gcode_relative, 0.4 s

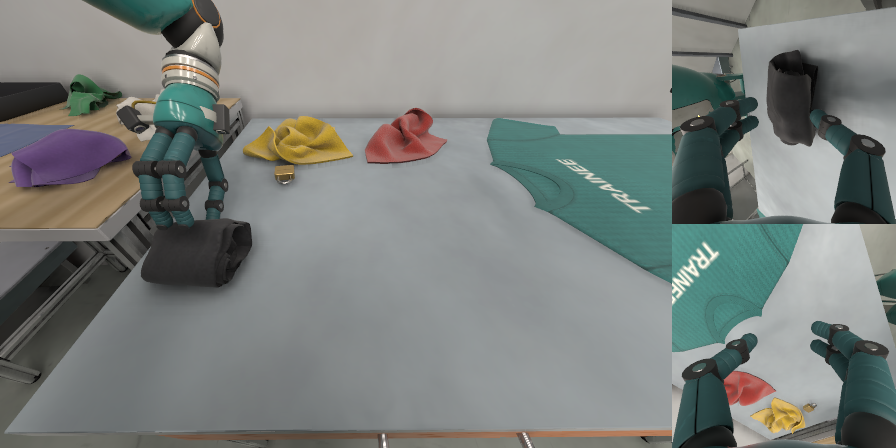R 411 -360 359, 0 1 -100, -82 58 1, 60, tips 0 -39 146, 12 38 147, -12 38 147. L 411 159 223, -66 2 -75, 75 -3 -66, 58, tips 0 38 146, 12 -37 147, -12 -37 147. Base. Head -3 43. Camera 191 -4 405, 73 -4 -68, -5 -100 0

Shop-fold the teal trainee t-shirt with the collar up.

T1 G91 G1 X0.0 Y0.0 Z0.0 A0.0 B0.0 C0.0 S60.3
T2 G91 G1 X6.9 Y-3.4 Z25.9 A-1.1 B-9.1 C-1.5 S65.9
